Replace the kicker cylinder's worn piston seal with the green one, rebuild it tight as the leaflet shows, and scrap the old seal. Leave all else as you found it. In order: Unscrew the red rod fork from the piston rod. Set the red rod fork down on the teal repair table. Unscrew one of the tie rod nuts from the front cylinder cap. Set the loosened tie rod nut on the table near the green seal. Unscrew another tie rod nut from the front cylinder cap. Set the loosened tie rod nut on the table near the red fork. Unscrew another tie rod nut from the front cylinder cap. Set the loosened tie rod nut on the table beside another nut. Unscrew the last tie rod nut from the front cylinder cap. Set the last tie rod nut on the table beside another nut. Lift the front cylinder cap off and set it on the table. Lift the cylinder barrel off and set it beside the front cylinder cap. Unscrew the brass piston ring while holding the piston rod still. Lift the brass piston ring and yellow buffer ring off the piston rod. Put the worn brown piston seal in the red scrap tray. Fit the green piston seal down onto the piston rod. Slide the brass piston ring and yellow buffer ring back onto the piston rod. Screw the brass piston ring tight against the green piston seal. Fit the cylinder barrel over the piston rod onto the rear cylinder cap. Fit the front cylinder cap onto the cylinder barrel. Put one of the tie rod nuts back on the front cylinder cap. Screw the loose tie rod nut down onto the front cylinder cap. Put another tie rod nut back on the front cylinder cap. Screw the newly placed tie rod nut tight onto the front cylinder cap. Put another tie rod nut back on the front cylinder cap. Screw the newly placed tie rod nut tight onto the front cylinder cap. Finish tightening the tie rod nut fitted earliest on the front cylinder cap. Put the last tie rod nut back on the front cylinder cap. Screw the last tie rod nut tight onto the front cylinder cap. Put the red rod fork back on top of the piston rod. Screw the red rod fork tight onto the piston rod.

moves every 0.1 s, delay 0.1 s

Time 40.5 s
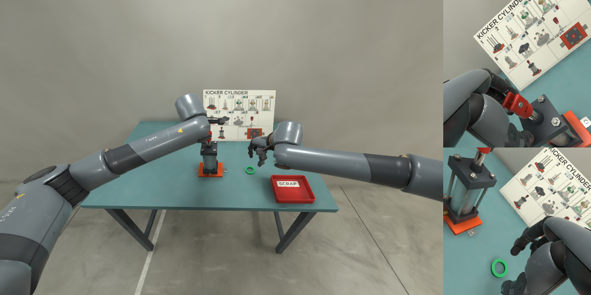C542 R538618365500600500467500594024t517518623i526574625m506544574r487540567e614555283 L481602379500600500498500400036t517479624i526425625m506427625r485428621e411574298 E500542

R502501500 L515498511i500502500m500499500r500499500
L523498503m500499500e515495510
L516498499i500499500
hold
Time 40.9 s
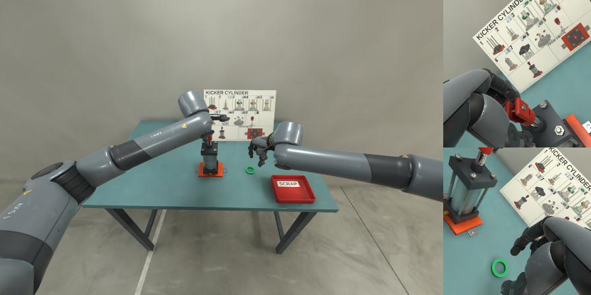C542 R538618365500600500467500594024t517518623i526574625m506544574r487540567e614555283 L487601381500600500498500400035t516479624i526428625m506427624r485427621e416572301 E500542

hold
R499499500
hold
hold
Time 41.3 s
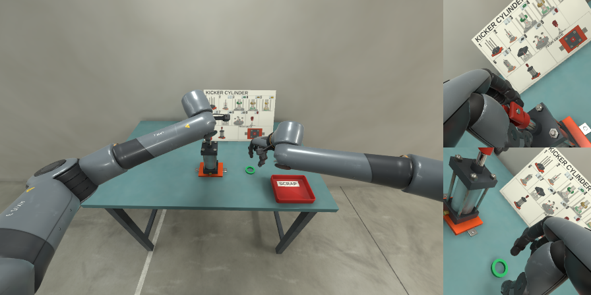C542 R538618365500600500467500594024t517518623i526574625m506544574r487540567e614555283 L488601382500600500498500400035t516479624i526427625m506427624r485427621e417572302 E500542

hold
hold
R499500499
hold
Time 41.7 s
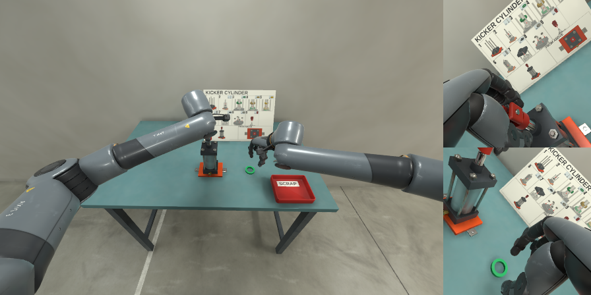C542 R538618365500600500467500594024t517518623i526574625m506544574r487540567e614555283 L488601382500600500498500400035t516479624i526427625m506427624r485427621e416572302 E500542

hold
L500499499
hold
R499500500
